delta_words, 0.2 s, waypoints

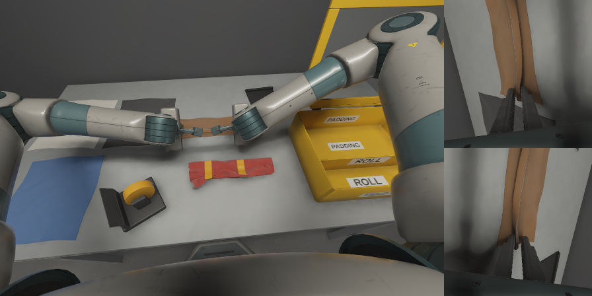R 53 512 475, -7 74 67, -7 -67 74, 14. L -165 512 454, -6 74 67, 7 67 -74, 14. Base. Head -6 54. Camera 1386, 0 82 58, 100 0 0

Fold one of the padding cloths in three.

R up 3 near 8 tipaway 0 L right 1 up 3 near 7 B500500500
